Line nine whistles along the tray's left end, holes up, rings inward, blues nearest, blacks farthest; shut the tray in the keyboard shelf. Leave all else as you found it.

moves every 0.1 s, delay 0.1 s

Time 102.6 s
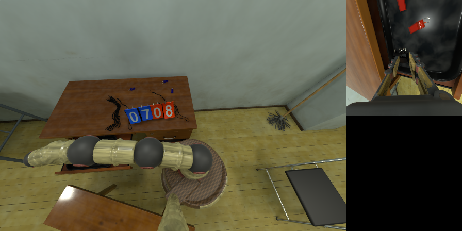C559 R327716308496591540492540409032e426603280

R530495493483541512500
R530496493483542510500
R530496492483542507500
R529496493484541504500
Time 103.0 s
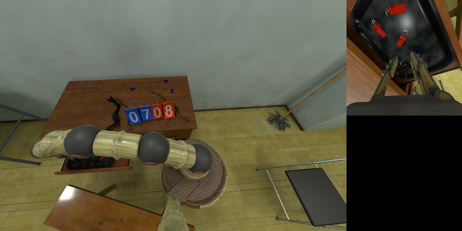C559 R339715305498598520439514422041e432591285

R527497493485538502500
R520497495489529501500
R514498497492519500500
R507498499496509500500
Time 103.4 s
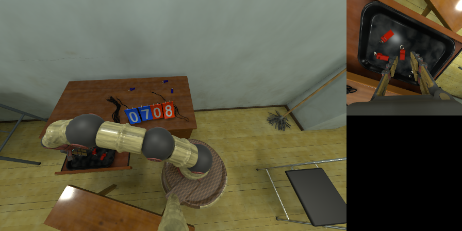C559 R347714302500600503410501457042e435586289

hold
hold
hold
hold
R502498499
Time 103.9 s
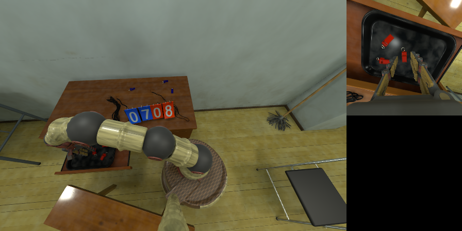C559 R348714302500600500408500461042e435586290

hold
hold
R501498500
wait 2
R501505500500501500492
R500513501
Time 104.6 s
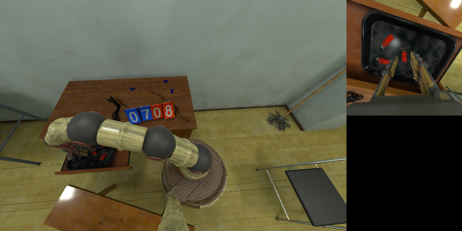C559 R348714302500600500408500461042e435586290

R500521501
R499522501
R500518501
R502511500500500501482
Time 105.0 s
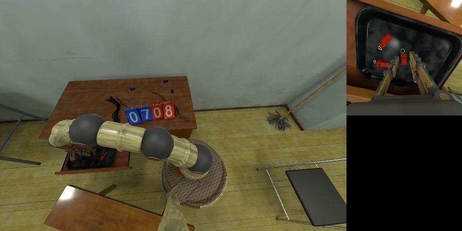C559 R348722303501600500408501462033e433591291

R502504500
hold
R501499500
hold
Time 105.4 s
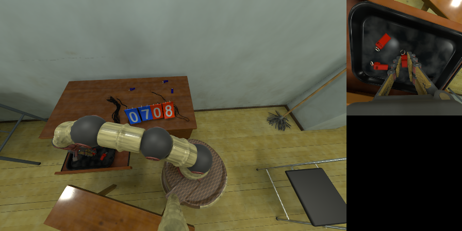C559 R348725303500600500408500462020e432593291

hold
R501494500
R501489500
R499482500502496500500
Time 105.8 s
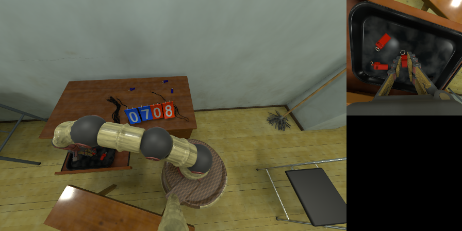C559 R348724303500600500408500462019e433592291

R496479500504490500500
R490483499508478499500
R485491499512468498500
R482497500515462497500
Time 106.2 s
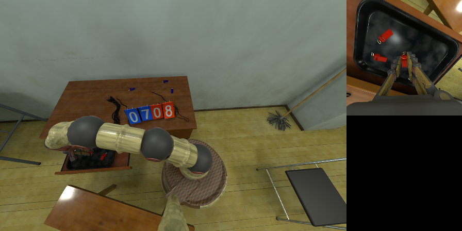C559 R344718303500600510421506439019e432592287

R480497500516460495500
R481497500516459493500
R480497500516460491500
R481497500515462490500
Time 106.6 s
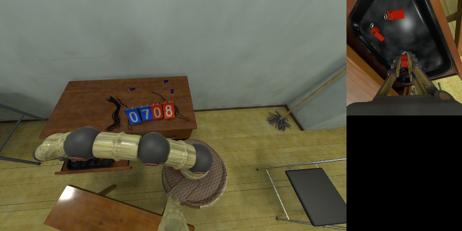C559 R336718303498595530467528410019e428598280

R483498500515466489500
R487497499512475491500
R493498500508484494500
R497497500503492497500
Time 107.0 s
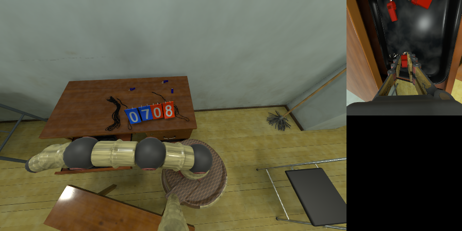C559 R330718303496589544505545411019e426605275

R501498501501497499500
hold
R502498500
hold
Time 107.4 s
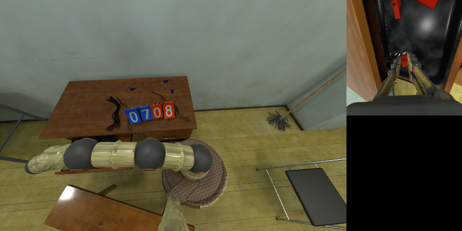C559 R330718303496589545508545411019e425605274

R500498500
R500501501
R498504502
R496509504
R494511505
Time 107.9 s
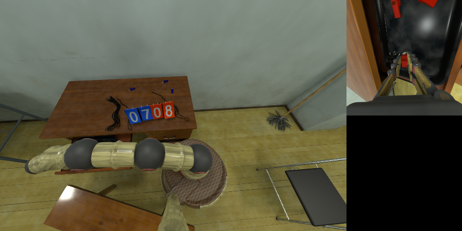C559 R329719303496589545508545411019e424608275

R493512505
R493508504
R494504503
R495501503
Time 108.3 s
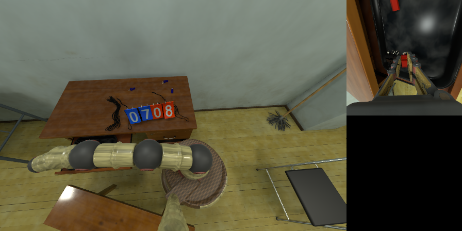C559 R325724305496589545508545411019e423615276

R497499502
hold
R500498500
R502498500500499500512
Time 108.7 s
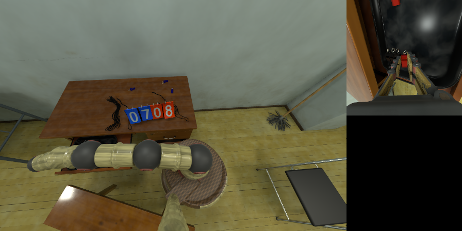C559 R324725306496589545508545411019e422617276

R502497501
R502497502
hold
hold
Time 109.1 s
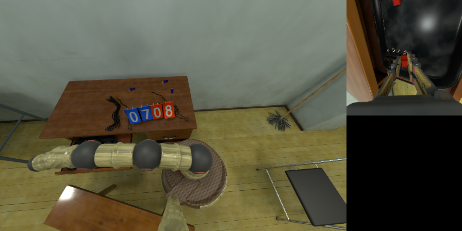C559 R324725306496589545509545411019e422617276

hold
hold
hold
hold
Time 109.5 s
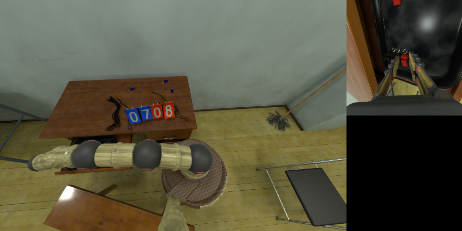C559 R324725307496589545509545411032e422617276

R501496503
R501495506
R501495508
R502496507
R502494503
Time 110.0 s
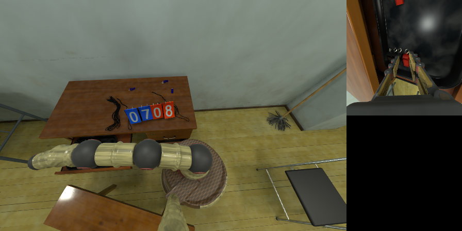C559 R323724309496589545509545411032e422616278

R503489497
R506480489499500500500
R513474486497501500510
R529478495492501500500
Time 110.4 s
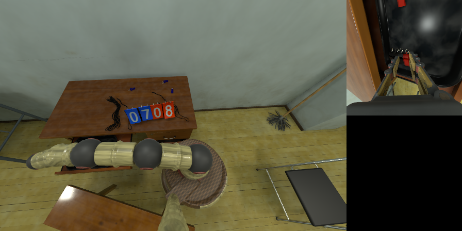C559 R325719307496590544509544411032e424609276

R546487507486500499500
R559493517482500498500
R564494518480501498500
R566496518480501498500
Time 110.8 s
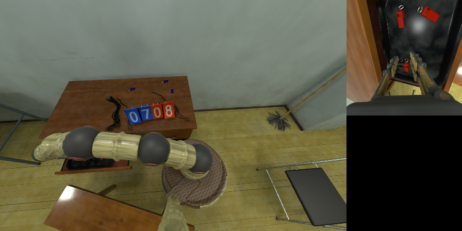C559 R343715310497596527509527404042e434587286

R563496517481501497500
R551496514484501497500
R535497510488500498500
R519499505
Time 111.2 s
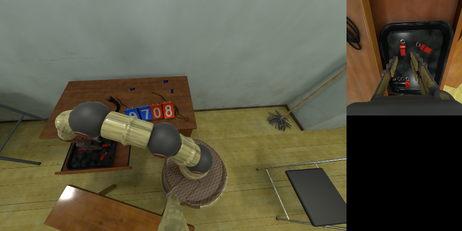C559 R364714315499600504508504400042e443575296

R508499502498500499500
hold
hold
hold
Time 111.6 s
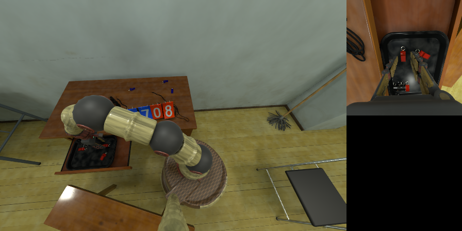C559 R367714316500600500509500400042e444575298

R501505502499501500492
R501513502
R501522502
R500523502500501500500
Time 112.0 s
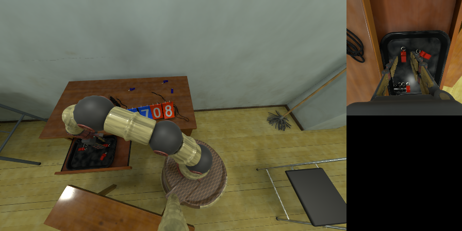C559 R367718317500600499508499400042e442579299

R501518501
R502511501500500501477
R502504500
R502501500
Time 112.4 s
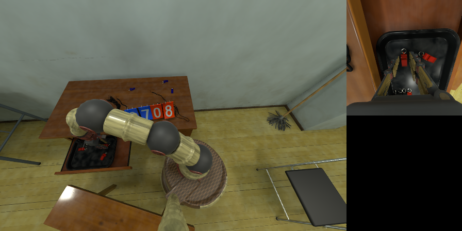C559 R367725318500600499507499400027e441582300

Re491503501
hold
hold
hold
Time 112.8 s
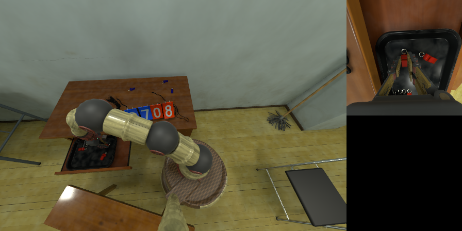C559 R367725318500600499507499400019e440582300

R501494500
R500489499501500500500
R496482497502500500500
R489479493505500500500
